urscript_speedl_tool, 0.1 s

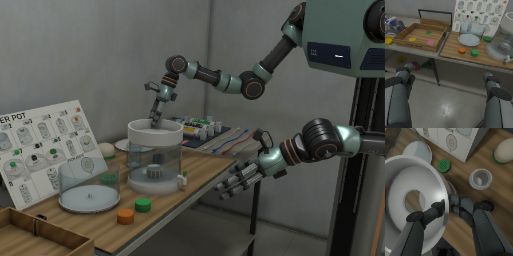R -127 378 1428, -32 92 -24, -20 18 96, 0, tips 0 -8 145, 12 7 145, -12 8 146. L 108 365 875, -81 55 22, 27 2 96, 126, tips 0 75 145, 12 -74 147, -12 -74 147. Base. Camera 597, 1 27 96, 100 -5 0

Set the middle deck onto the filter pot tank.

speedl(in_tool([-0.013, -0.003, 0.033, 0.00, 0.00, 0.00]), a=5) # right
rq_move(255) # right
set_thumb([0.000, 0.000, 0.000]) # right
set_index([0.000, 0.000, 0.000]) # right
set_middle([0.000, 0.000, 0.000]) # right
speedl(in_tool([0.000, 0.000, 0.000, 0.00, 0.00, 0.00]), a=5) # left
rq_move(0) # left
set_thumb([0.000, 0.000, 0.000]) # left
set_index([0.000, 0.000, 0.000]) # left
set_middle([0.000, 0.000, 0.000]) # left
set_base([0.000, 0.000, 0.00])
